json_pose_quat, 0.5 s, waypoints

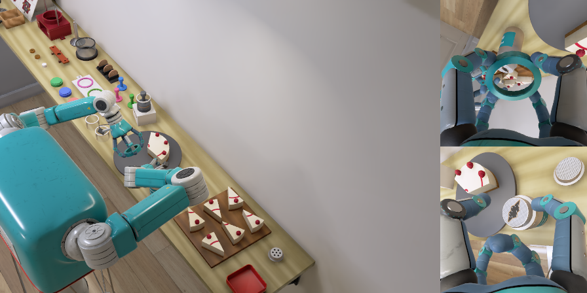R 438 59 145, 60 36 -72, -62 -36 -69, 14, tips 0 -45 123, 37 0 123, 0 -18 79, -43 0 123. L 430 188 181, 13 -55 -82, 23 82 -52, 60, tips 0 36 123, 36 0 123, 0 -37 123, -37 0 123. Camera -253 -1000 1626, 48 50 -72, 76 -64 6
{"right": {"position": [0.438, 0.059, 0.145], "rotation": [0.328, -0.804, 0.462, -0.182], "gripper": 0.014, "thumb": [0.000, -0.045, 0.123], "index": [0.037, 0.000, 0.123], "middle": [0.000, -0.018, 0.079], "ring": [-0.043, 0.000, 0.123]}, "left": {"position": [0.430, 0.188, 0.181], "rotation": [0.097, 0.090, 0.950, -0.283], "gripper": 0.060, "thumb": [0.000, 0.036, 0.123], "index": [0.036, 0.000, 0.123], "middle": [0.000, -0.037, 0.123], "ring": [-0.037, 0.000, 0.123]}}

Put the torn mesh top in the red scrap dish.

{"right": {"position": [0.453, 0.065, 0.124], "rotation": [0.323, -0.805, 0.462, -0.183], "index": [0.043, 0.000, 0.123], "middle": [0.000, -0.017, 0.080]}, "left": {"rotation": [0.099, 0.095, 0.949, -0.284], "gripper": 0.045, "thumb": [0.000, 0.016, 0.117], "index": [0.003, -0.004, 0.110], "middle": [0.000, -0.004, 0.109], "ring": [-0.004, -0.004, 0.109]}}
